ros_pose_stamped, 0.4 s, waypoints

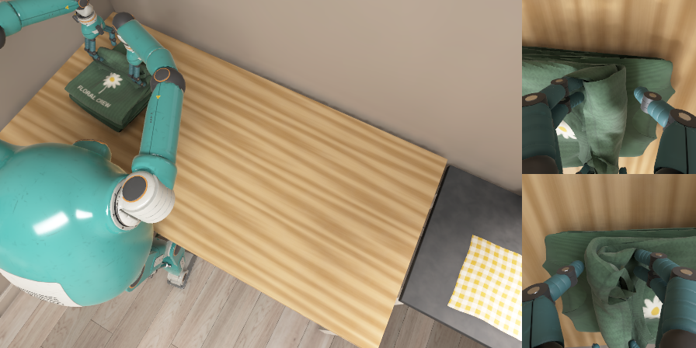R 565 59 894, 0 -1 -100, -95 30 -1, 64, tips 0 -41 146, 12 40 147, -12 40 146. L 627 257 895, 0 0 -100, 95 -30 0, 65, tips 0 42 146, 12 -40 147, -12 -40 147. Base. Camera -136 -564 1958, 37 10 -92, 27 -96 0
right_pose: {position: {x: 0.5654, y: 0.0588, z: 0.8938}, orientation: {x: 0.590, y: -0.808, z: 0.007, w: 0.003}}
right_gripper: {position: 0.0644}
right_thumb: {thumb_x: 0.0000, thumb_y: -0.0413, thumb_z: 0.1456}
right_index: {index_x: 0.0115, index_y: 0.0401, index_z: 0.1468}
right_middle: {middle_x: -0.0115, middle_y: 0.0403, middle_z: 0.1464}
left_pose: {position: {x: 0.6271, y: 0.2568, z: 0.8953}, orientation: {x: -0.807, y: -0.591, z: -0.001, w: 0.001}}
left_gripper: {position: 0.0645}
left_thumb: {thumb_x: 0.0000, thumb_y: 0.0417, thumb_z: 0.1456}
left_index: {index_x: 0.0115, index_y: -0.0397, index_z: 0.1465}
left_middle: {middle_x: -0.0115, middle_y: -0.0403, middle_z: 0.1466}
base: {forward: 0.0000, left: 0.0000, turn_left: 0.000}

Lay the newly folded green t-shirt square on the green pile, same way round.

right_pose: {position: {x: 0.5636, y: 0.0593, z: 0.8952}, orientation: {x: 0.590, y: -0.808, z: 0.007, w: 0.003}}
right_gripper: {position: 0.0784}
right_thumb: {thumb_x: 0.0000, thumb_y: -0.0495, thumb_z: 0.1457}
right_index: {index_x: 0.0115, index_y: 0.0480, index_z: 0.1468}
right_middle: {middle_x: -0.0115, middle_y: 0.0481, middle_z: 0.1464}
left_pose: {position: {x: 0.6252, y: 0.2572, z: 0.8969}, orientation: {x: -0.807, y: -0.591, z: -0.001, w: 0.001}}
left_gripper: {position: 0.0772}
left_thumb: {thumb_x: 0.0000, thumb_y: 0.0488, thumb_z: 0.1456}
left_index: {index_x: 0.0115, index_y: -0.0475, index_z: 0.1465}
left_middle: {middle_x: -0.0115, middle_y: -0.0482, middle_z: 0.1467}
base: {forward: 0.0000, left: -0.0001, turn_left: 0.000}
